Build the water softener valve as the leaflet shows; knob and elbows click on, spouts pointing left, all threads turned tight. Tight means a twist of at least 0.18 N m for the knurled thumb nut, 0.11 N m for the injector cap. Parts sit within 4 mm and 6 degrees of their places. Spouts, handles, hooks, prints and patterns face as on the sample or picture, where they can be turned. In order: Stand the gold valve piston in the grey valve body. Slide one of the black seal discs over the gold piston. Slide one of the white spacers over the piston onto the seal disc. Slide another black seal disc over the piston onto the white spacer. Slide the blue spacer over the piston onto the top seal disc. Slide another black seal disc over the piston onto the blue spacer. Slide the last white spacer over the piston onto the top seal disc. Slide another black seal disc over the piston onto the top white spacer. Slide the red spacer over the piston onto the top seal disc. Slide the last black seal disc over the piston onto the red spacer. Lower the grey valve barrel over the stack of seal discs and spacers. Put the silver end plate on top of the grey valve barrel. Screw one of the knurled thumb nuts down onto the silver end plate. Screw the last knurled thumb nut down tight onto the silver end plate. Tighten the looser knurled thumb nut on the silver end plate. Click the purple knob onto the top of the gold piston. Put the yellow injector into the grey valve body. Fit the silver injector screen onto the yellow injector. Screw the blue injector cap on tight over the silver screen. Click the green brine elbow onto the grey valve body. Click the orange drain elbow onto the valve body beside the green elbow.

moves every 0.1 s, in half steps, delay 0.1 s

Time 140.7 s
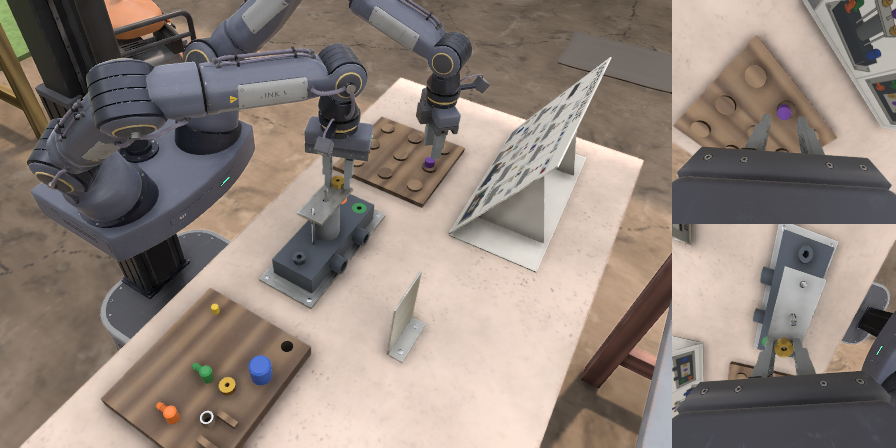C547 R503663429499600500405499530025e428599405 L556683478500600500521500402037e492598515

R497502502499610498500
R497502502500612500500
R498502501500610500500e501494516
R498502501500610500500
R498502501500610500500
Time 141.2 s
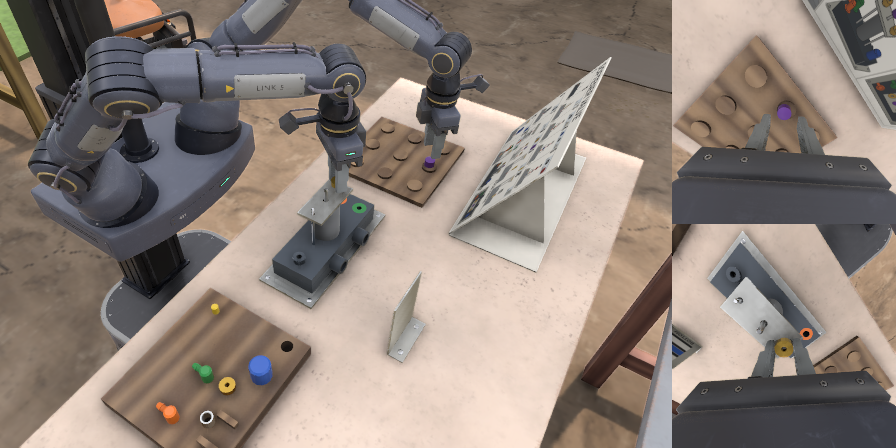C547 R503663429500600500476500597025e427595410 L556683478500600500521500402037e492598515

R498504501500612500500
R498504501500612500500
R498504501500610500500
R498504501500610500500
R498504501500608500500
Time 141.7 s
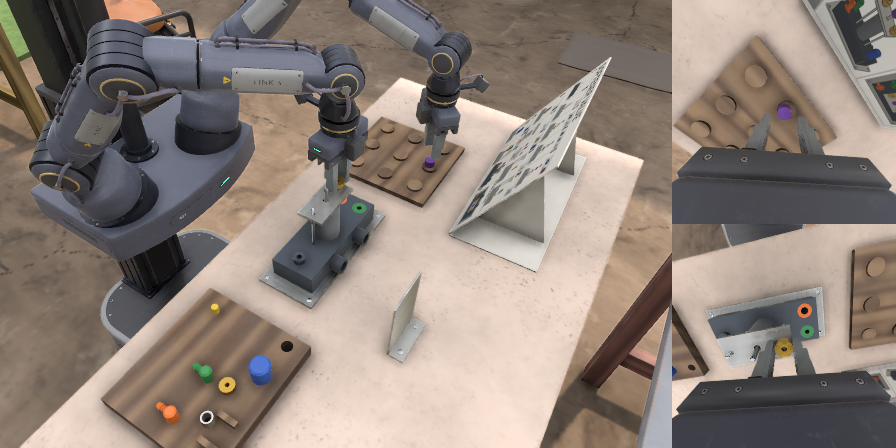C547 R503663429500600500571500571025e426592416 L556683478500600500521500402037e492598515

R498504501500608500500
R498504501500610500500e501496521
R497504502500612500500
R497504502500614500500
R497504502498614501500
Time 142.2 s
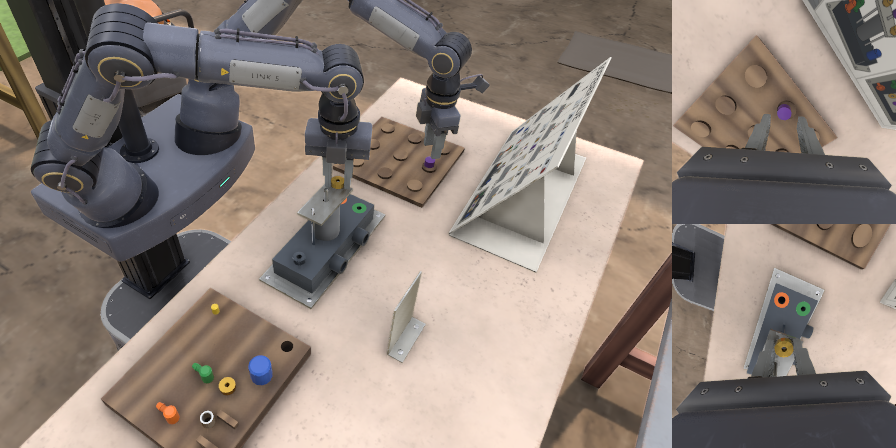C547 R503663429500600500595500469025e426589423 L556683478500600500521500402037e492598515

R497504502500612500500
R497504502500610500500
R497504502500604500500
R497504502500566500500
hold
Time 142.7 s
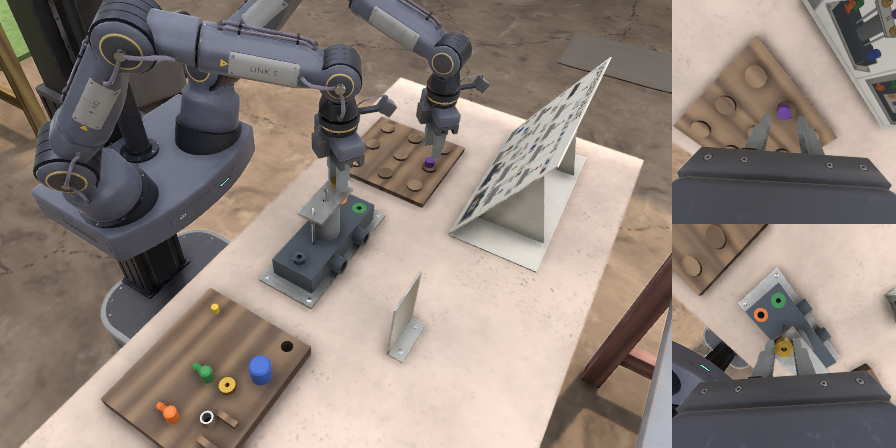C547 R503663429500600500533500406025e426588430 L556683478500600500521500402037e492598515

hold
hold
R497504502500500500510
R497504502500500500507
hold
hold
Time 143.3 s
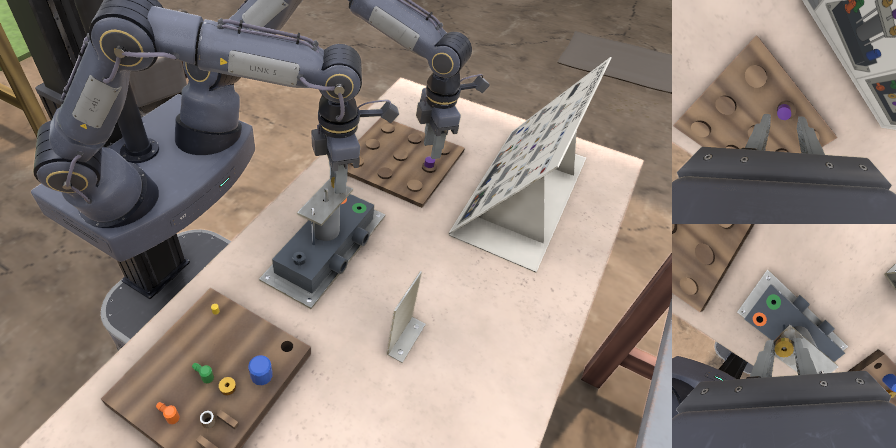C547 R503664429500600500523500403034e426588430 L556683478500600500521500402037e492598515

R497498499500476500500
R497498499500432500500e503504475
R497498499500402500500
R496498498500392500500
R497498499500390500500
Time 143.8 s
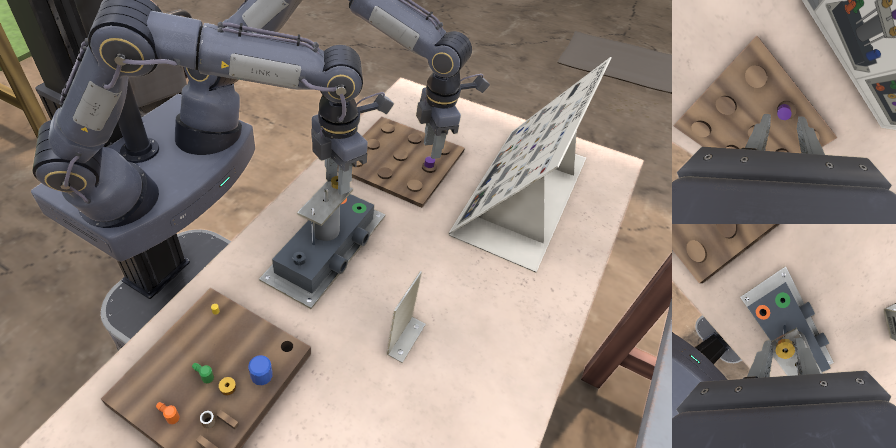C547 R503664429500600500569500427032e426589425 L556683478500600500521500402037e492598515

R497496499500388500500
R497496499500388500500
R497498499501390502500
R497500499501392502500
R497500499502390499500
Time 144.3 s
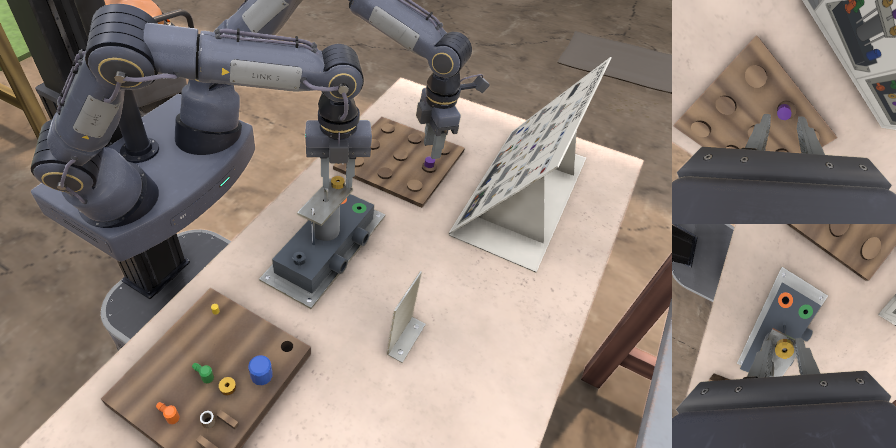C547 R503664429499600500598501521032e426591419 L556683478500600500521500402037e492598515

R497498499502390499500
R497496499500392500500e506516472
R498498501500388500500
R497500499500390500500
R497498499500392500500
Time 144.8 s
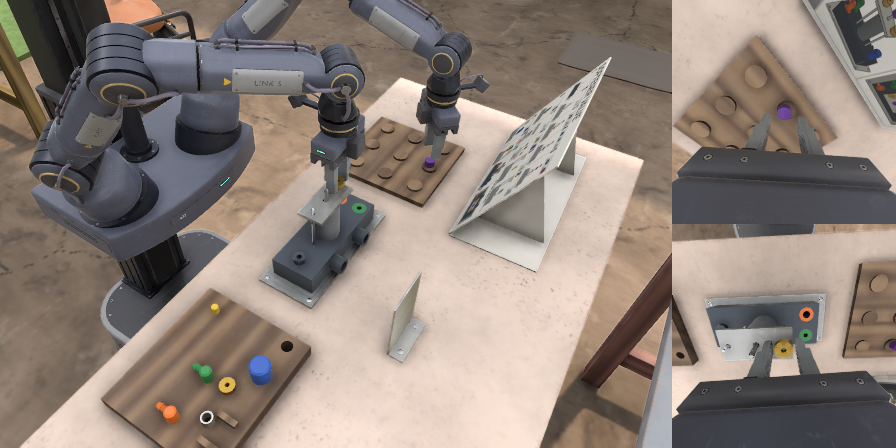C547 R503663429500600500541500591032e426593413 L556683478500600500521500402037e492598515

R497498499500392500500
R497498499500392500500
R497500499500392500500
R498498501500390500500
R497498499500390500500e509520477
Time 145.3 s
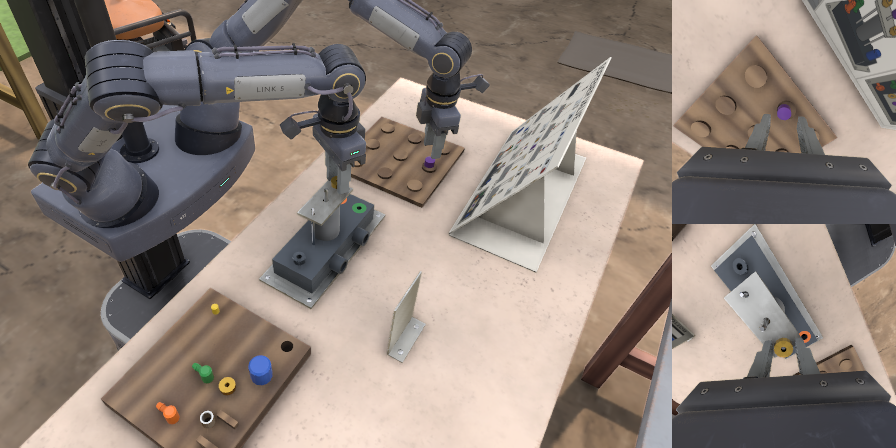C547 R503663429500600500444500583032e427596408 L556683478500600500521500402037e492598515

R497498499500390500500
R497500499500390500500
R498498501500390500500
R498498501500388500500
R497498499500388500500
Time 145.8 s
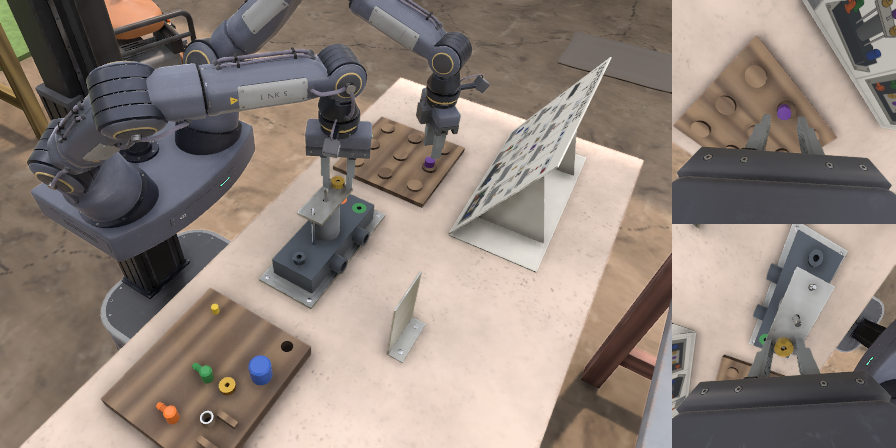C547 R503663429500600500400500496032e429601403 L556683478500600500521500402037e492598515

R497498499500388500500e506522480
R496500500500392500500
R497500499500390500500
R498498501502390499500
R498498501500390500500
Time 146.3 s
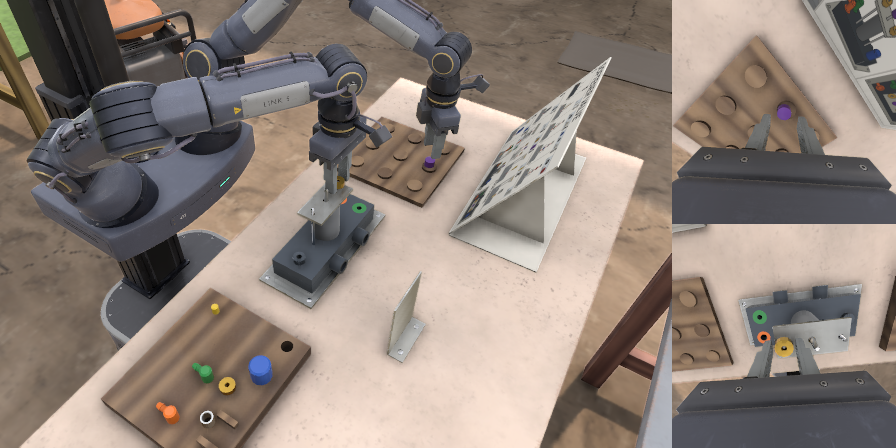C547 R503663429500600499452499412032e430605399 L556683478500600500521500402037e492598515

R497498499500416500500
R497498499500460500500
hold
hold
R497498499500500500482
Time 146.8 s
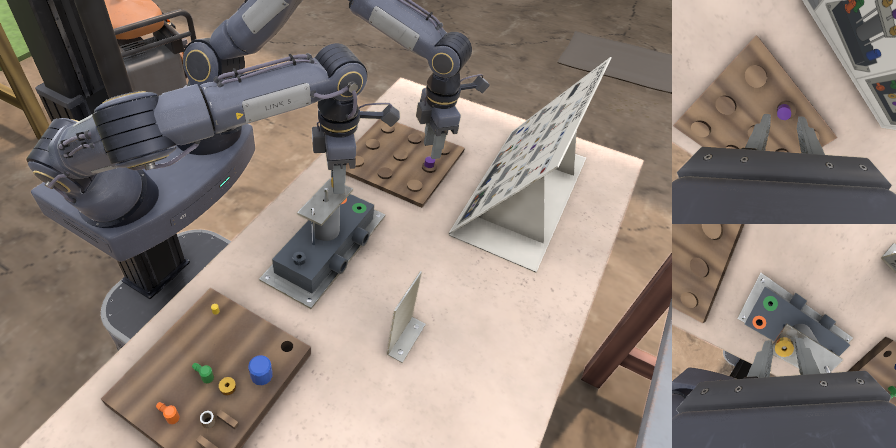C547 R503663429500600500510500400032e431608397 L556683478500600500521500402037e492598515

hold
hold
hold
hold
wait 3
R498500501500526500500e502504499
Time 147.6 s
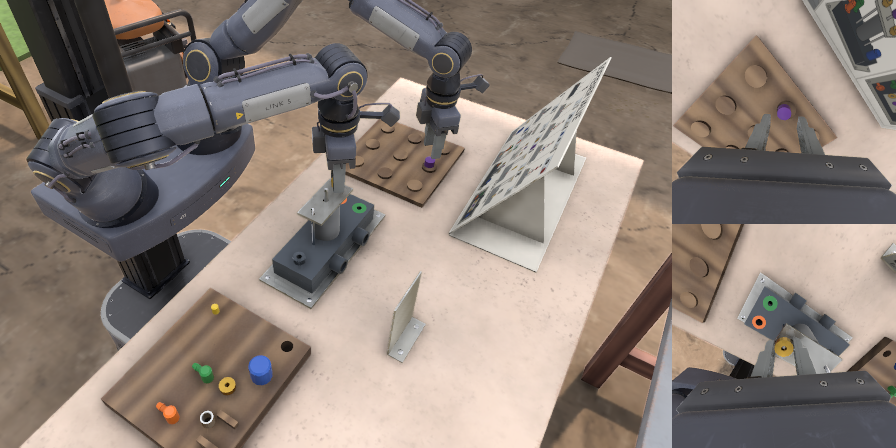C547 R503663429500600500510500400025e431608397 L556683478500600500521500402037e492598515

R498500501500568500500
R498500501500598500500
R498500501500608500500
R498500501499610498500
R498500501499608498500e495488510
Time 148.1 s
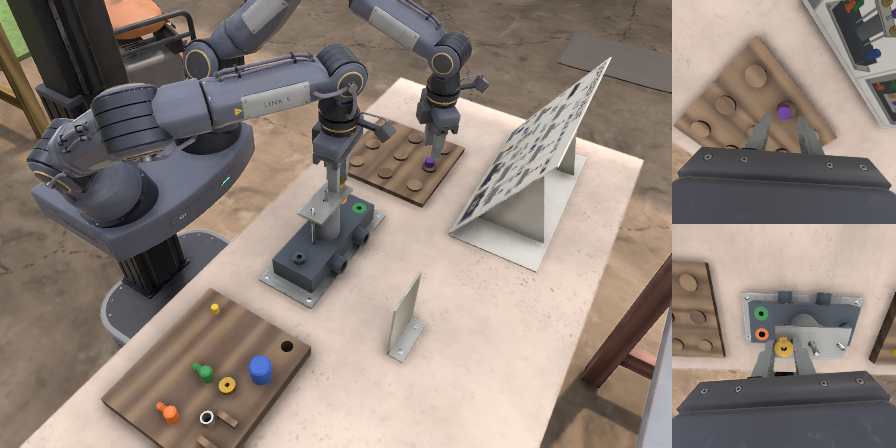C547 R503663429499600500448500414025e430605399 L556683478500600500521500402037e492598515

R498500501500612500500
R498500501500610500500
R497500502499610498500
R497500502500610500500
R497500502500612500500
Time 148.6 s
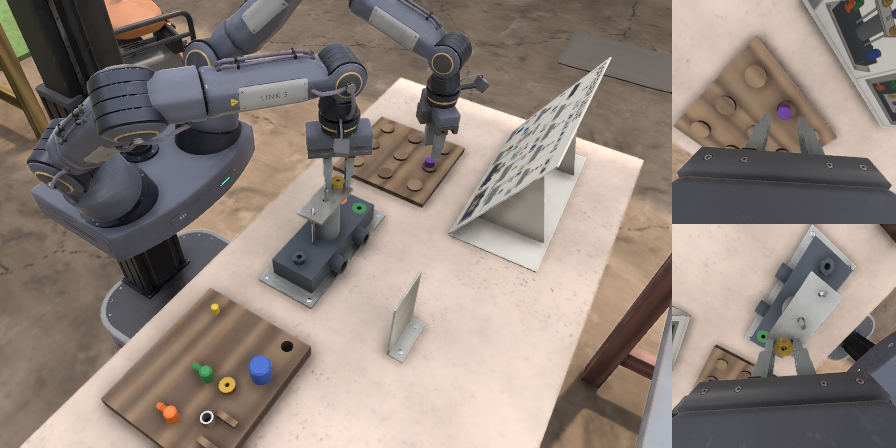C547 R503663429500600500400500498025e429601403 L556683478500600500521500402037e492598515

R497500502500610500500
R497500502500610500500e497490514
R497500502500610500500
R497500502499608498500
R497500502499610498500
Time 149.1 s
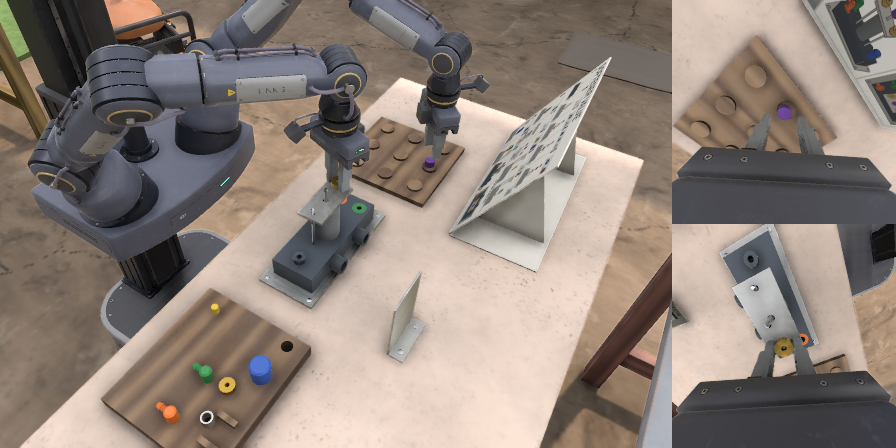C547 R503663429500600500457500590025e427596409 L556683478500600500521500402037e492598515

R497500502500608500500
R497500502500610500500
R497500502500608500500
R497500502500610500500e501494516
R497500502500610500500
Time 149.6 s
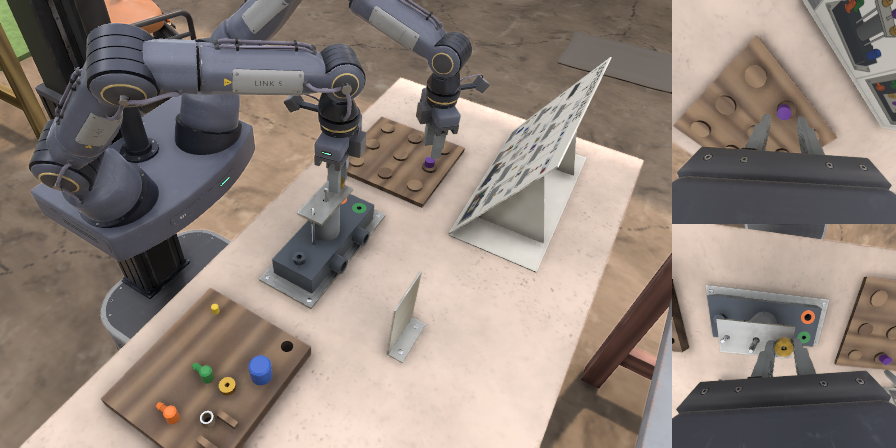C547 R503663429500600500546500589025e426593414 L556683478500600500521500402037e492598515

R497500502500608500500
R497500502500610500500
R497500502500610500500
R497500502500610500500
R497500502500608500500
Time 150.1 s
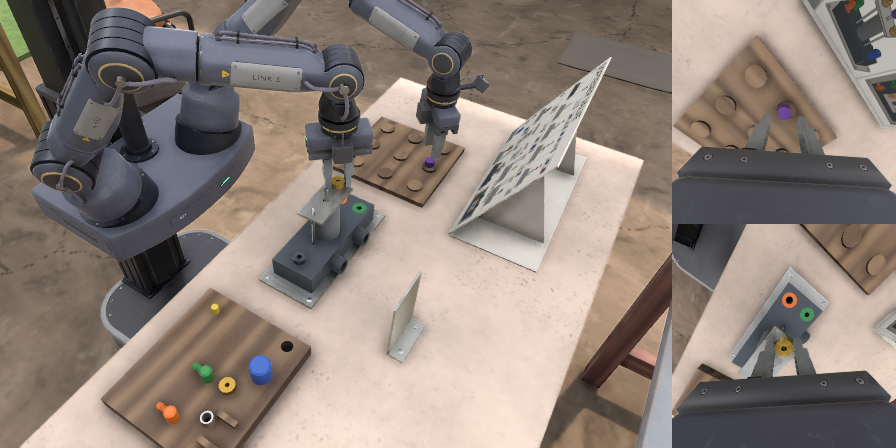C547 R503663429500600500600500507025e426590420 L556683478500600500521500402037e492598515

R497500502500610500500
R497500502500612500500
R497500502500612500500
R497500502500608500500e504500521
R497500502500584500500
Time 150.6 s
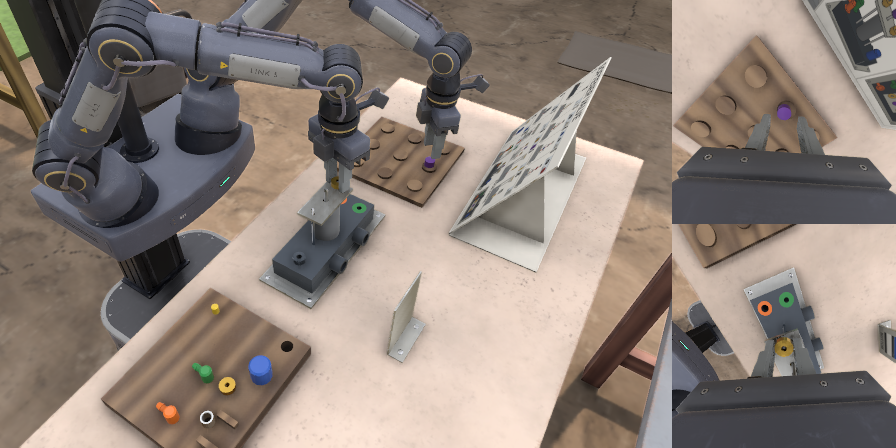C547 R503663429500600500558500419025e426588427 L556683478500600500521500402037e492598515

R497500502500542500500
hold
hold
R497500502500498500510
R497500502500498500507
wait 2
